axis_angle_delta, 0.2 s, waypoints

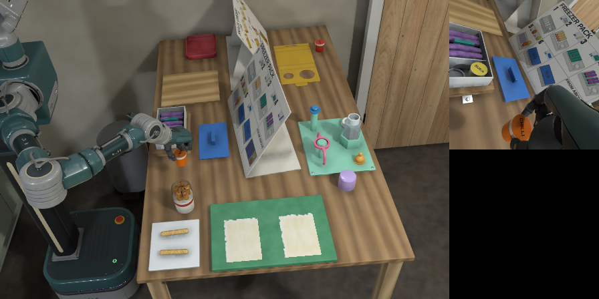R 515 -169 926, 0 0 -100, 72 69 0, 21, tips 15 21 124, 15 72 126, 6 43 66, -9 40 58, -21 39 53. Base. Camera 686 -1245 1995, -2 71 -71, 99 -6 -8

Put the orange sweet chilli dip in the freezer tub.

position: -1.9 5.1 0.5; rotation: -0.63 0.77 -0.07 2.1; gripper: 0.7; thumb: 0.1 1.2 -0.2; index: 0.1 -1.2 -0.2; middle: 0.0 0.0 -0.2; ring: -0.1 0.1 -0.1; little: 0.0 0.0 -0.1
base: 0.0 0.0 0.0
